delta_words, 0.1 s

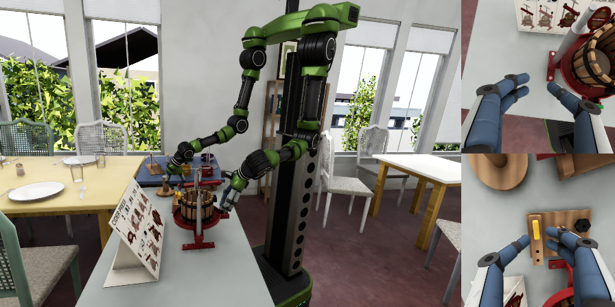R -285 554 1226, 4 99 15, 97 -8 24, 24, tips 0 -21 146, 12 20 147, -12 19 146. L -5 444 827, -47 87 -15, -22 5 97, 27, tips 0 23 145, 12 -22 147, -12 -21 146. Base. Camera 1386, 1 27 96, 100 -5 0

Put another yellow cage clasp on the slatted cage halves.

R down 5 away 4 tipaway 1 open 1t500500500i500500500m500500500 L right 1 open 1i500499500m500500500 B500500500
